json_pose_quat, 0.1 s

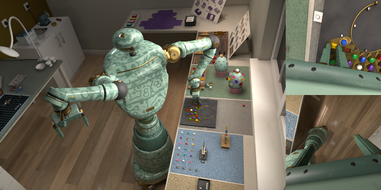R 362 -448 584, 0 0 -100, 0 -100 0, 110. L 89 416 32, 10 12 -99, 76 -66 0, 16. Base. Camera 1184 -343 1397, -70 21 -68, 43 89 -16
{"right": {"position": [0.362, -0.448, 0.584], "rotation": [0.000, 1.000, 0.000, -0.001], "gripper": 0.110}, "left": {"position": [0.089, 0.416, 0.032], "rotation": [0.035, -0.907, -0.414, -0.072], "gripper": 0.016}, "base": [0.000, 0.000, 0.000]}

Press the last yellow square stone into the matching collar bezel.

{"right": {"position": [0.362, -0.448, 0.585]}, "left": {"position": [0.091, 0.418, 0.039], "rotation": [0.015, -0.909, -0.415, -0.031]}}
